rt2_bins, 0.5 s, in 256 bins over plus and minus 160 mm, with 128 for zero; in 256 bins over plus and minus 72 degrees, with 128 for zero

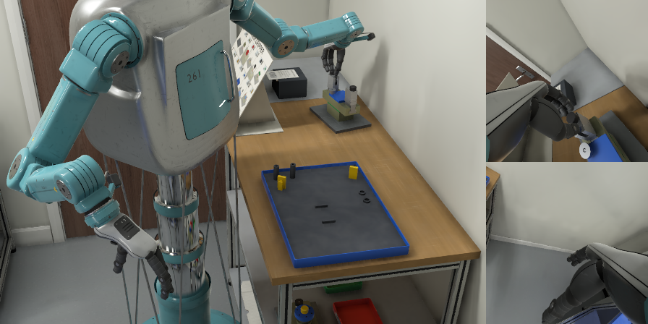R 287 -482 1093, 0 0 -100, 100 0 0, 96, tips 15 -12 123, 21 106 124, 4 106 125. L 123 784 1010, 0 0 -100, 83 -55 0, 26, tips 15 -27 124, 24 -68 125, 6 -67 125. Base. Camera 910 -1150 1888, -44 73 -52, 86 51 -1

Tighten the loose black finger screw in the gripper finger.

0 128 128 128 128 128 128 0 128 128 128 128 128 128 128 128 128 128 128 128 128 128 116 212 129 124 128 128 132 128 128 132 128 128 128 128
